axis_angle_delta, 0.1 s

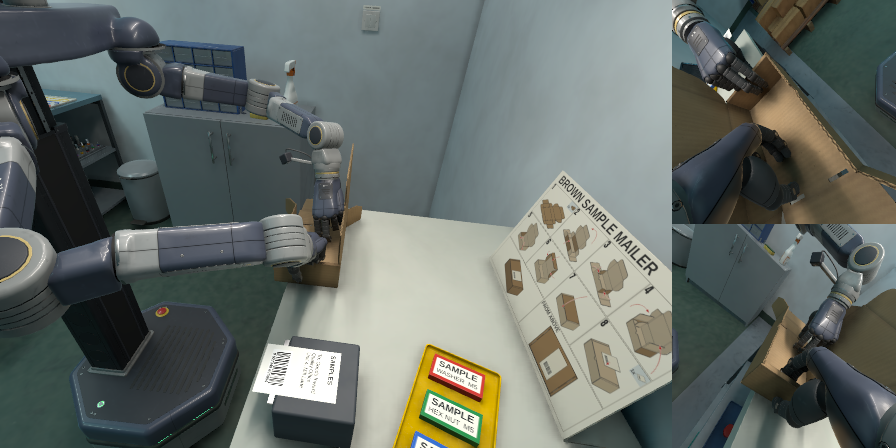R 535 -131 835, 5 14 -99, 6 99 14, 15, tips 15 33 124, 24 63 125, 7 64 125, -10 42 57, -22 41 52. L 572 52 823, 15 23 -96, -2 97 23, 36, tips 15 -21 125, 24 -70 124, 6 -73 126, -10 -40 66, -22 -39 60. Base. Camera 625 -649 1319, -3 83 -56, 99 8 6

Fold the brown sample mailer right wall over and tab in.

right position: 0.1 0.0 -0.2; rotation: 0.03 0.99 0.16 0.2; gripper: 3.5; thumb: 0.0 -1.0 0.0; index: 0.0 0.9 0.0; middle: 0.0 0.8 0.0; ring: 0.0 -0.3 0.5; little: 0.1 -0.2 0.4
left position: -0.1 0.6 -2.3; rotation: 1.00 0.07 -0.03 2.5; gripper: 5.0; thumb: 0.0 0.0 -0.1; index: 0.4 -2.8 0.1; middle: 0.0 -0.1 0.0; ring: 0.0 0.0 0.0; little: 0.0 0.0 0.0
base: 0.0 0.0 0.0
